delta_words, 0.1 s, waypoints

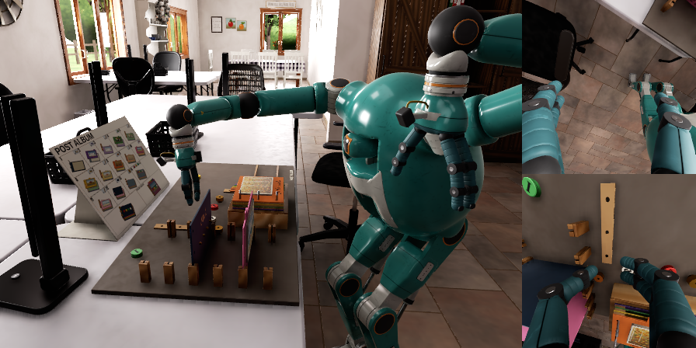R -197 434 943, 13 97 -22, -1 22 97, 32, tips 0 -25 145, 12 24 147, -12 24 146. L 282 222 555, 0 100 0, -35 0 94, 126, tips 0 75 145, 12 -74 147, -12 -74 147. Base. Camera 1275, 0 35 94, 100 -1 0

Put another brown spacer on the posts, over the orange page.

R left 20 down 25 near 21 tipaway 12 cw 5 tipleft 6 open 1t500500500i500501500m500500500 L down 1 tipaway 0 B500500500
